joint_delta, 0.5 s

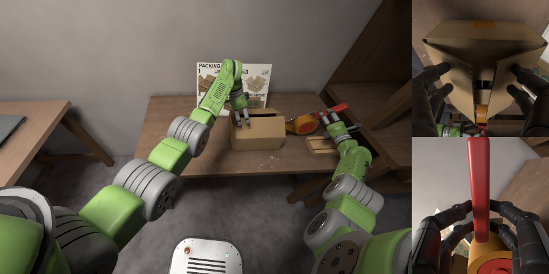R joints 42 38 22 16 117 -59 53, 741 -539 151, 99 12 -2, 5 -56 -83, 15, tips 19 -15 145, 18 16 146, -18 17 146, -18 -14 146. L joints -22 61 11 32 159 115 -6, 673 -124 165, 5 -34 -94, 99 13 0, 87, tips 18 51 147, 18 -52 147, -18 -51 147, -18 51 146. Torso joints 654. Base. Head 5 52. Camera 110 3 713, 61 5 -79, 9 -100 0

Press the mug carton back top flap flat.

R500504501495494502509485t500528484i499457472m499457470r499539476 L502495466497531442517499t500500500i500500500m500500500r500500500 B500500500 E500500
